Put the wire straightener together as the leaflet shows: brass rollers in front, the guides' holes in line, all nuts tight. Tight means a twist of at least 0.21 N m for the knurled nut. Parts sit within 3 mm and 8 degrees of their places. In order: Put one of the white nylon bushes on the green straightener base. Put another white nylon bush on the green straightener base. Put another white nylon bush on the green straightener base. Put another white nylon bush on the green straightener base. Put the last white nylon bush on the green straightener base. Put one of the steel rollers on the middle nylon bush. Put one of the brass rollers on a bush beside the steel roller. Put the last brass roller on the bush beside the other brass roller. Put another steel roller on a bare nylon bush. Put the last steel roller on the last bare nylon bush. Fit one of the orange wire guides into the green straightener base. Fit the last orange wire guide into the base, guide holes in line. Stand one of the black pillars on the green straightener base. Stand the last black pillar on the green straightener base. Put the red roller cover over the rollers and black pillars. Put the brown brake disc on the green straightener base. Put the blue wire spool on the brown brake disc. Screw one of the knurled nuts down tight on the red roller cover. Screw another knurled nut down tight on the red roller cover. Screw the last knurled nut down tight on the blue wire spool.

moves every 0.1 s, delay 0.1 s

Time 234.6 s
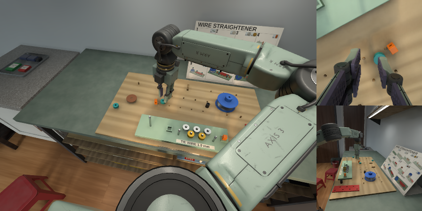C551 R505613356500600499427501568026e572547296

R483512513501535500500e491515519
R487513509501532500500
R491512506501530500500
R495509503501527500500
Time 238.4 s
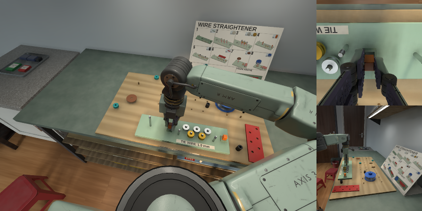C551 R511620323500600500402500522014e587559274

R499502500
R499504500
R500506500
R500506500
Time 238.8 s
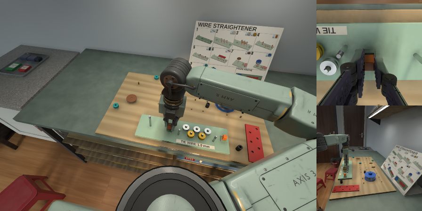C551 R511621323500600500403500522014e587559274

R500506500
R500506500
R500505500
R500502500
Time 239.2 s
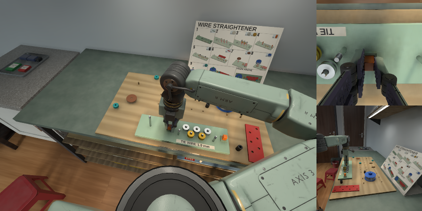C551 R511624323500600500403500522014e587560274

R500501500
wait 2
R500501500500500500510
R500501500500500500506
hold
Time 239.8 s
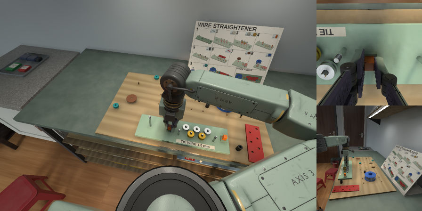C551 R511624323500600500403500522016e587561274

hold
hold
hold
R500490500
R501479501
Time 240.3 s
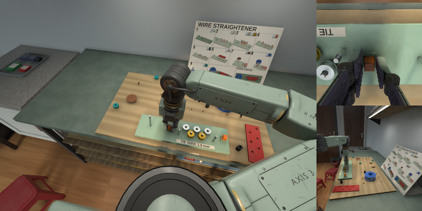C551 R511624323500600500403500522020e587561274

R510472507500500500503e500492494
R521471515500500500505e502494490
R533477523e503498488
R541484528e503501489
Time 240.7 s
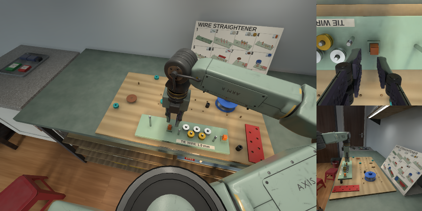C551 R515614326500600500402500522025e588558272

R544492530
R545497531500500499505
R545501531
R545505531
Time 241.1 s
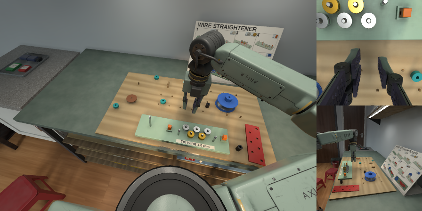C551 R533609339499600500403500522028e589559268

R544511531
R542516529
R535520524
R527523519
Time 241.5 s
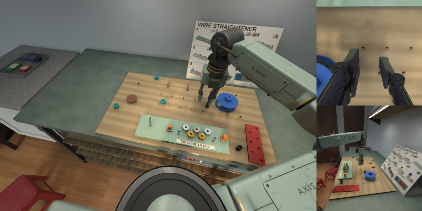C551 R552613351499600499403500522030e589562270

R516522511
R506517505
R502509502
hold
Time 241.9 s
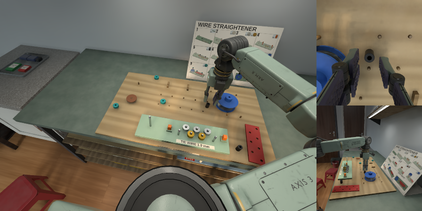C551 R560621357500600500403500522030e589566272

hold
hold
R499504500
R499508500500499500500
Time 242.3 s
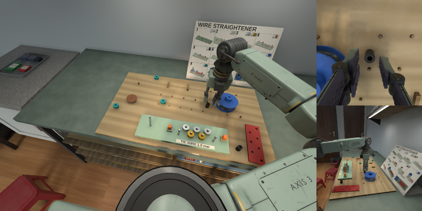C551 R560622357500600500403500522030e589567271

R500513501
R500515501
R500513500
R500508500500500500480
